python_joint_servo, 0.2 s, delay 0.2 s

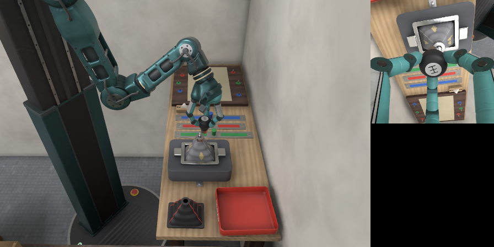R joints -42 7 121 -27 -97 -146, 375 200 239, 0 0 -100, -100 5 0, 36, tips 0 -25 152, 24 14 152, -23 13 152. Torso joints 834. Base. Camera 772 -413 883, -46 58 -67, 79 61 -1
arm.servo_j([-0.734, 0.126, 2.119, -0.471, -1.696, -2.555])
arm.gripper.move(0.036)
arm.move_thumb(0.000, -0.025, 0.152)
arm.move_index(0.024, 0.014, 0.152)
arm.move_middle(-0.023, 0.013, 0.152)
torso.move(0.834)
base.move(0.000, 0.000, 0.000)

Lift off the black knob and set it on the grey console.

arm.servo_j([-0.682, 0.227, 1.841, -0.574, -1.644, -2.296])
arm.gripper.move(0.020)
arm.move_thumb(0.000, -0.009, 0.145)
arm.move_index(0.004, 0.002, 0.142)
arm.move_middle(-0.004, 0.002, 0.143)
